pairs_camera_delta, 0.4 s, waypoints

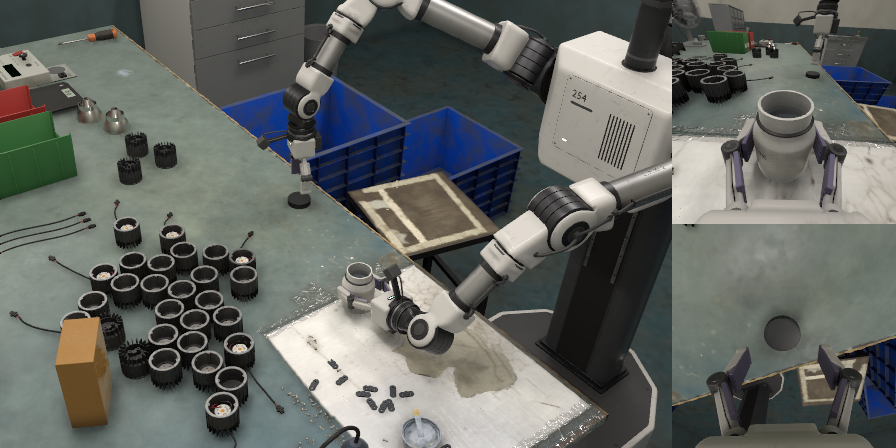R -87 -106 1814, -4 81 59, -29 -57 76, 83. L 44 128 1517, -60 -35 72, 80 -34 50, 65. Camera 1060, 4 -80 -59

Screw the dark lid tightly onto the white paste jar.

R: position x=-6 y=+39 z=+28 | L: position x=+0 y=+0 z=+0 rotation rx=-0.1 ry=+0.0 rz=+0.0 grip=-10
